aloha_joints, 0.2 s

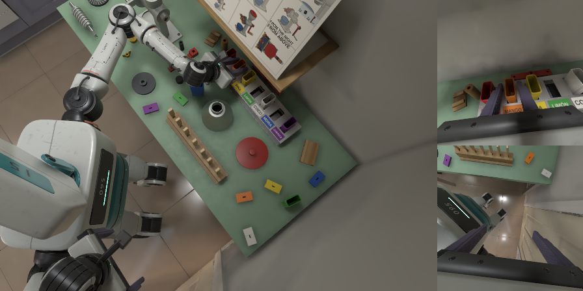R joints -10 141 64 107 154 -102 21, 250 -170 328, 0 0 -100, 64 -77 0, 128. L joints 84 79 -85 118 39 -83 84, 523 498 81, 57 51 -64, 66 -75 -1, 40. Torso joints 291. Camera 474 -51 1063, -1 23 -97, 100 6 0
[1.472, 1.372, -1.489, 2.060, 0.676, -1.449, 1.463, 0.31, -0.178, 2.470, 1.113, 1.876, 2.687, -1.789, 0.374, 1.00, 0.291]

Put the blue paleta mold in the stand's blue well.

[1.484, 1.373, -1.477, 2.062, 0.690, -1.461, 1.449, 0.31, -0.178, 2.469, 1.113, 1.877, 2.687, -1.788, 0.374, 1.00, 0.291]
